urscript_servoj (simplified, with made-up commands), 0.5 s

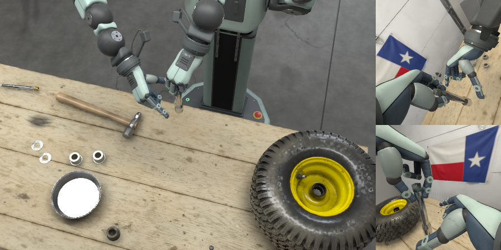R joints 134 47 57 107 17 -16 -1, 523 -53 328, -15 79 -59, 98 18 0, 61, tips 12 -11 103, 13 89 104, 5 37 64, -8 33 59. L joints 149 6 64 81 56 -27 -25, 520 -24 385, 3 -2 -100, -94 34 -3, 9, tips 13 -26 105, 20 -48 105, 5 -46 105, -8 -36 47. Torso joints 790. Camera 1081 174 1271, -46 -14 -88, -27 96 -2
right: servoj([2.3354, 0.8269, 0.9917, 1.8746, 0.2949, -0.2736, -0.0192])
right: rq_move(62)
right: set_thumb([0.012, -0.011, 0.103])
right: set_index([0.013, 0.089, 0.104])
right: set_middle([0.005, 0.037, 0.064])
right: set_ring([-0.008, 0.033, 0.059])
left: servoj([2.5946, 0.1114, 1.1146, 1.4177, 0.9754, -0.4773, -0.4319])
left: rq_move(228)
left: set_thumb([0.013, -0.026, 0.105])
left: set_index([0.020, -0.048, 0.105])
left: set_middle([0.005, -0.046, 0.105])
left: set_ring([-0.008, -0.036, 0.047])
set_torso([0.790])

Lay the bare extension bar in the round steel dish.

right: servoj([2.3222, 0.8139, 0.9960, 1.8838, 0.2808, -0.2452, -0.0131])
right: rq_move(87)
right: set_thumb([0.012, -0.006, 0.105])
right: set_index([0.013, 0.079, 0.103])
right: set_middle([0.005, 0.036, 0.063])
right: set_ring([-0.009, 0.034, 0.056])
left: servoj([2.5955, 0.1118, 1.1146, 1.4168, 0.9759, -0.4790, -0.4328])
left: rq_move(255)
left: set_thumb([0.012, -0.036, 0.102])
left: set_index([0.019, -0.044, 0.104])
left: set_middle([0.005, -0.041, 0.103])
